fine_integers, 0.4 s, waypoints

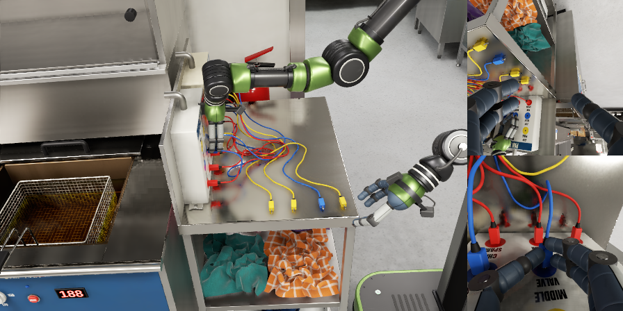R 698 -110 116, 10 18 -98, -17 97 17, 2, tips 0 -9 143, 12 9 145, -12 12 147. L 342 206 141, 62 -29 -73, 42 91 0, 60, tips 0 39 145, 12 -38 147, -12 -38 147. Base. Camera 557 952 878, 7 -80 -60, -100 -2 -9
69783,-11015,11611,-2439,30086,2694,200,0,-864,14253,1151,854,14497,-1151,1237,14667,34227,20618,14080,5145,23368,-2028,6016,0,3932,14542,1152,-3800,14689,-1151,-3787,14668,0,0,0

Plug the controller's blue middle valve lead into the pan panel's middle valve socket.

71089,-11096,11845,-2463,29734,2566,0,0,350,13659,1152,-167,14013,-1152,-244,13998,34222,20594,14075,5153,23372,-2006,6046,0,4015,14563,1151,-3820,14690,-1152,-3879,14661,14,0,2
